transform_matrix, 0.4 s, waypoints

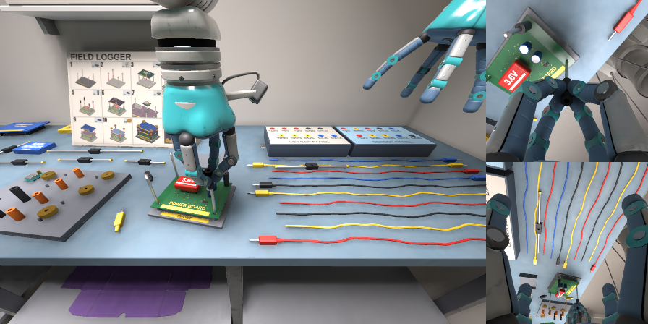R 467 -302 206, -4 18 -98, -83 54 13, 126, tips 0 -73 123, 72 0 123, 0 72 123, -72 0 123. L 355 52 115, 0 0 -100, -21 -98 0, 6, tips 0 10 123, 10 0 123, 0 -9 124, -9 0 123. Base. Head 0 34. Camera 165 0 267, 82 0 -57, 0 -100 0
right matrix: -0.556 -0.830 -0.036 0.467 -0.820 0.542 0.183 -0.302 -0.133 0.131 -0.982 0.206; gripper: 0.126; thumb: 0.000 -0.073 0.123; index: 0.072 0.000 0.123; middle: 0.000 0.072 0.123; ring: -0.072 0.000 0.123
left matrix: 0.979 -0.205 -0.001 0.355 -0.205 -0.979 -0.001 0.052 -0.001 0.001 -1.000 0.115; gripper: 0.006; thumb: 0.000 0.010 0.123; index: 0.010 0.000 0.123; middle: 0.000 -0.009 0.124; ring: -0.009 0.000 0.123
base: 0.000 0.000 0.000
head: 0.002 0.600

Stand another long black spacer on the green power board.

right matrix: -0.556 -0.830 -0.036 0.467 -0.821 0.542 0.183 -0.302 -0.132 0.132 -0.982 0.206
left matrix: 0.979 -0.206 -0.001 0.354 -0.206 -0.979 -0.001 0.052 -0.001 0.001 -1.000 0.081; gripper: 0.000; thumb: 0.000 0.004 0.120; index: 0.001 0.001 0.118; middle: 0.000 0.001 0.118; ring: 0.000 0.001 0.118
